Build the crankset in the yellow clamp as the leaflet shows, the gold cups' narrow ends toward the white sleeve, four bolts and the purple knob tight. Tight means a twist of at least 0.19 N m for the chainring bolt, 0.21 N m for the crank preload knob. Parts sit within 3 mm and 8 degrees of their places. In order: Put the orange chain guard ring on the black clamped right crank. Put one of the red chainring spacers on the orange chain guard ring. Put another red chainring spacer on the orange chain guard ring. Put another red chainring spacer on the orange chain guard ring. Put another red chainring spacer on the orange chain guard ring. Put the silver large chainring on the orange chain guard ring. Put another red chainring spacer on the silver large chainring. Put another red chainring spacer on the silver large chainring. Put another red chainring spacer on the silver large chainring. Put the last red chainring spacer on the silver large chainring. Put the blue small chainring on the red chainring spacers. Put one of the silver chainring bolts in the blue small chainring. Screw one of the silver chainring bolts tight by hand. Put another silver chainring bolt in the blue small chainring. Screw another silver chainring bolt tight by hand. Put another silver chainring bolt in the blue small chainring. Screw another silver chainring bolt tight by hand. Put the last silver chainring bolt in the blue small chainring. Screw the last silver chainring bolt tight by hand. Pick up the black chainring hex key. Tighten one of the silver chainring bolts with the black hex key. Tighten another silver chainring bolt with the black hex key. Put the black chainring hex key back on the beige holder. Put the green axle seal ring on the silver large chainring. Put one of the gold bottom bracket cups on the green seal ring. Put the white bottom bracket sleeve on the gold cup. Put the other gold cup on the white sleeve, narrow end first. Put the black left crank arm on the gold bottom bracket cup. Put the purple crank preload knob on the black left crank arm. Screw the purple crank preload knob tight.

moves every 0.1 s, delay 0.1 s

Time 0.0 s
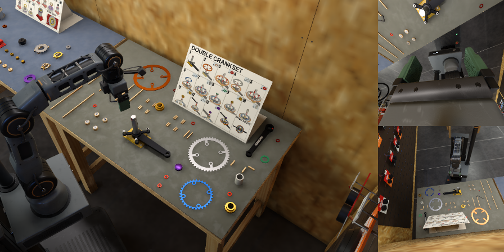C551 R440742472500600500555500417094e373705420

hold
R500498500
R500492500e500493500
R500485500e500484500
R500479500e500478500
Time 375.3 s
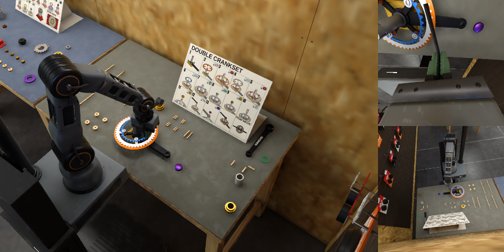C551 R460785467500600500595499469004e415674431

R474491520500455500500
R474497520500454500500
R474499519500454501500
R474501519500454501500
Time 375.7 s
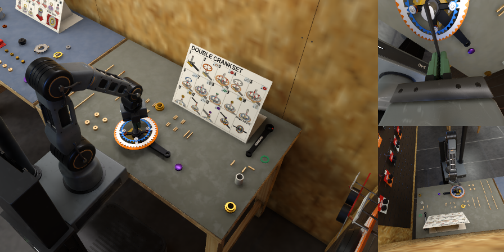C551 R449781476501600500594499533004e408674427

R474501520500454500500
R474503520500454500500
R474506520500455501500
R475513519500456501500
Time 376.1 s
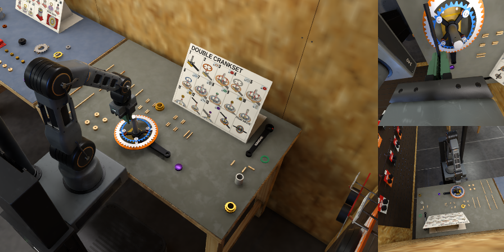C551 R438782484501600500554500584004e407674428

R477521517500460500500
R484531512500471500500
R491537508500483501500
R496532504500492501500
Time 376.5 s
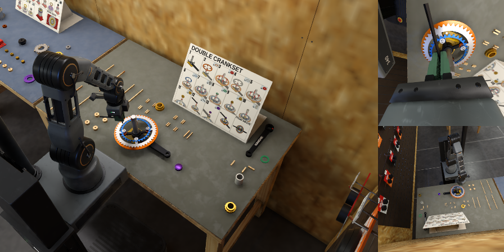C551 R430792489501600500508500600004e410675437

R498523501
R499511499
R500504500
hold
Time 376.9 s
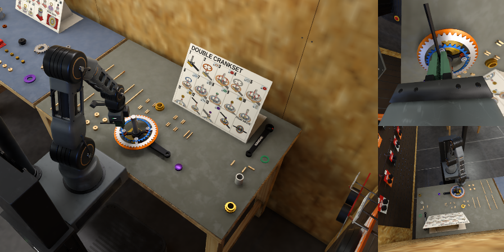C551 R430800490500600500504500600004e413678447

hold
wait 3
R501501499501495500500
R501503499501489500500
R501504499500487500500
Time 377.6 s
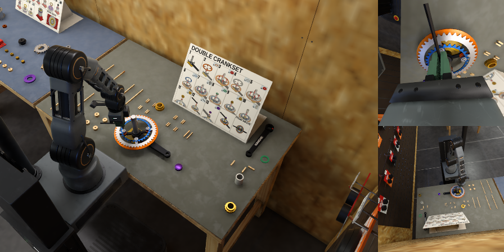C551 R430800490500600500501500600004e414678447

R500504499500487500500
R500503499500486500500
R500503499500487500500
R500503500500492500500
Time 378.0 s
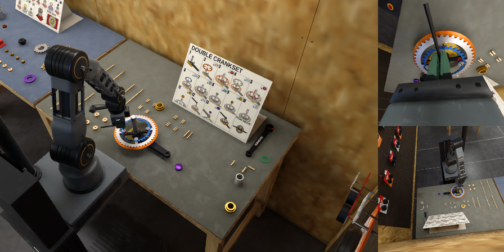C551 R430802489500600500479500598004e414678449

R500503500
R500503500
hold
R500501500
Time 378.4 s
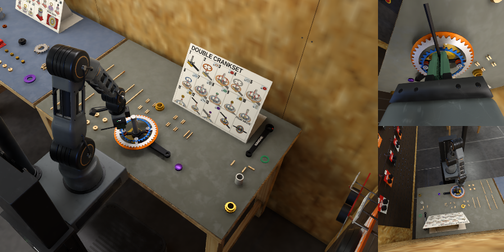C551 R430803489500600501475499597004e415679450

hold
hold
R500501500500502500500
R500501500500504500500
R500501501500509500500
